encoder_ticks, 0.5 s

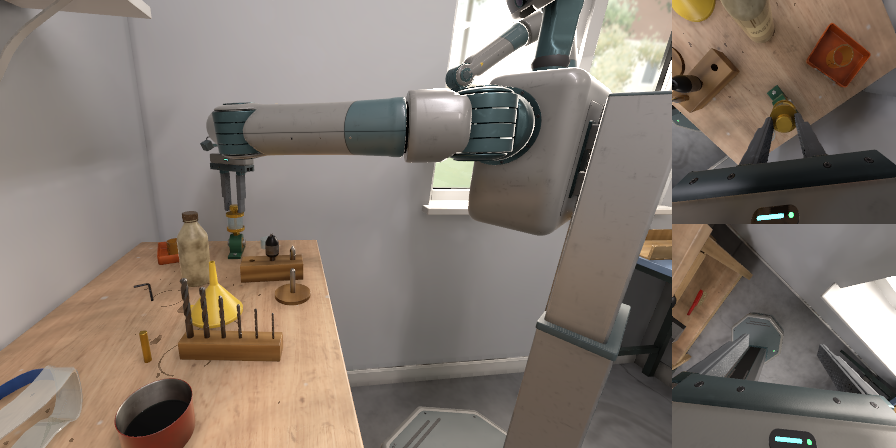R joints -14 146 27 140 -48 54 -123, 369 -242 324, 0 0 -100, 0 -100 0, 128. L joints 85 40 -81 66 -96 93 -38, 739 380 154, 0 0 -100, 89 45 0, 40. Torso joints 787. Base. Camera -157 773 407, 70 -65 -30, -67 -74 4
1883,3708,2360,3637,1503,2657,647,128,3017,2508,1124,2798,957,3112,1612,40,787,0,0,2048

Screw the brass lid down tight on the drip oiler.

1883,3708,2360,3637,1503,2657,647,128,3003,2509,1153,2802,942,3122,2442,40,787,0,0,2048
